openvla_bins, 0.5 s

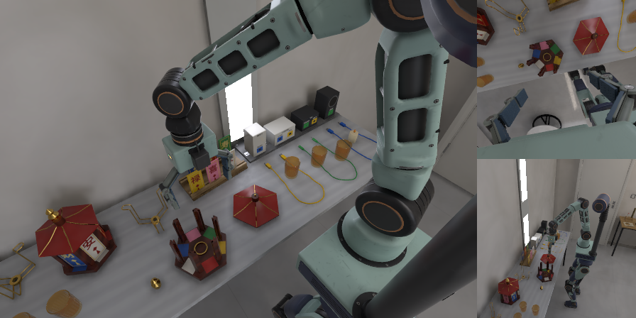R -90 80 649, 6 70 71, 81 -45 37, 138. Base. Camera 873, -7 -70 -71

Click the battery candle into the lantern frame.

128 128 128 128 128 128 255 162 127 120
